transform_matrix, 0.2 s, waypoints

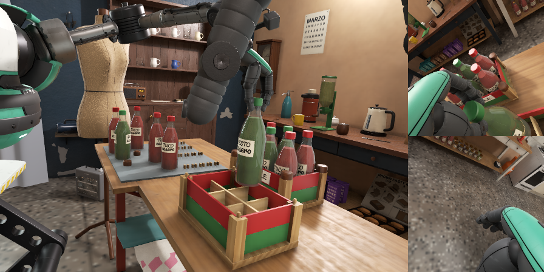R 355 -423 359, -1 1 -100, 94 -35 -1, 96, tips 15 -12 123, 21 106 124, 4 106 125, -13 107 122, -28 104 102. L 582 46 316, 3 1 -100, -92 -40 -3, 20, tips 14 -29 124, 24 -64 126, 5 -65 125, -10 -43 56, -22 -42 51. Base. Camera 262 -520 368, 31 93 -21, 95 -31 6
right matrix: 0.352 0.936 -0.005 0.355 0.936 -0.352 0.009 -0.423 0.007 -0.008 -1.000 0.359; gripper: 0.096; thumb: 0.015 -0.012 0.123; index: 0.021 0.106 0.124; middle: 0.004 0.106 0.125; ring: -0.013 0.107 0.122; little: -0.028 0.104 0.102
left matrix: 0.399 -0.916 0.031 0.582 -0.917 -0.399 0.012 0.046 0.001 -0.034 -0.999 0.316; gripper: 0.020; thumb: 0.014 -0.029 0.124; index: 0.024 -0.064 0.126; middle: 0.005 -0.065 0.125; ring: -0.010 -0.043 0.056; little: -0.022 -0.042 0.051
base: 0.000 0.000 0.000

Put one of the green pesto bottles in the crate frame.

right matrix: 0.352 0.936 -0.005 0.354 0.936 -0.352 0.009 -0.423 0.007 -0.008 -1.000 0.359
left matrix: 0.399 -0.916 0.032 0.581 -0.917 -0.399 0.013 0.045 0.001 -0.034 -0.999 0.314; gripper: 0.005; thumb: 0.017 -0.056 0.114; index: 0.022 -0.049 0.121; middle: 0.006 -0.054 0.121; ring: -0.011 -0.043 0.056
